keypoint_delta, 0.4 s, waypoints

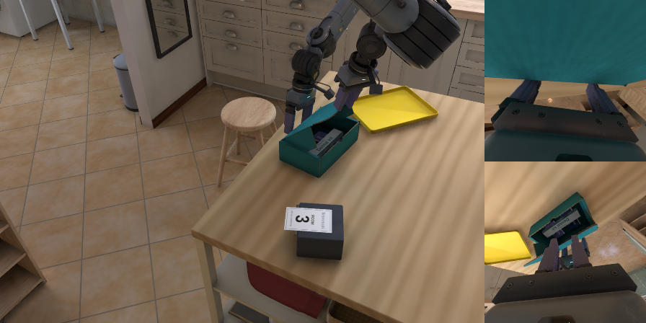R 233 680 1033, -22 96 19, -88 -12 -45, 26. L 121 844 1168, -13 98 -16, -63 -20 -75, 88. Base. Camera 904, -4 64 76, 100 7 0

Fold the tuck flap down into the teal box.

R525531477467487527469480526 L501500499500500500500500500 B500500500
